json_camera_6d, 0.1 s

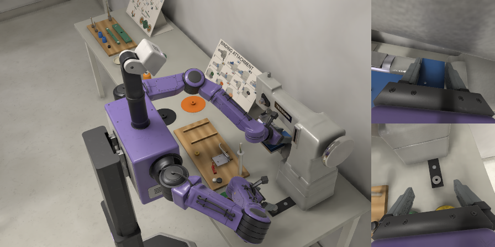R 328 314 1803, 62 31 72, 47 60 -65, 94. L 442 53 1924, 75 8 66, 49 59 -64, 56. Base. Camera 1627, -6 -71 -70
{"right": {"position": [0.328, 0.314, 1.803], "rotation": [0.631, -0.742, -0.225, 0.468, 0.596, -0.653], "gripper": 0.094}, "left": {"position": [0.442, 0.053, 1.924], "rotation": [0.439, -0.801, -0.406, 0.494, 0.593, -0.636], "gripper": 0.056}, "base": [0.000, 0.000, 0.000]}

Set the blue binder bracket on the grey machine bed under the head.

{"right": {"position": [0.327, 0.314, 1.803], "rotation": [0.631, -0.743, -0.225, 0.468, 0.595, -0.653], "gripper": 0.094}, "left": {"position": [0.441, 0.053, 1.924], "rotation": [0.440, -0.801, -0.406, 0.494, 0.593, -0.636], "gripper": 0.046}, "base": [0.000, 0.000, 0.000]}
